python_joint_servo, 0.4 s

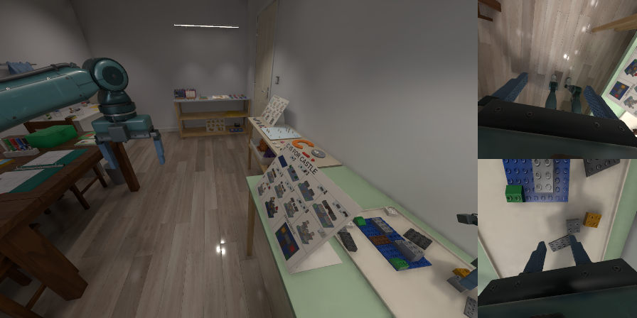R joints 90 113 -107 90 -90 72 -33, 200 -656 89, 0 -1 -100, 17 -99 1, 45. L joints 108 31 -90 74 103 -103 44, 533 184 345, 0 0 -100, 0 -100 0, 110. Torso joints 399. Base. Camera 118 -17 571, 85 -16 -51, -19 -98 0
right.servo_j([1.563, 1.975, -1.873, 1.564, -1.573, 1.256, -0.579])
right.gripper.move(0.045)
left.servo_j([1.888, 0.547, -1.570, 1.294, 1.791, -1.803, 0.774])
left.gripper.move(0.110)
torso.move(0.399)
base.move(0.000, 0.000, 0.000)

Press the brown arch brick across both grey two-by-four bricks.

right.servo_j([1.537, 2.203, -1.860, 1.608, -1.571, 1.252, -0.950])
left.servo_j([1.890, 0.546, -1.570, 1.293, 1.791, -1.804, 0.774])
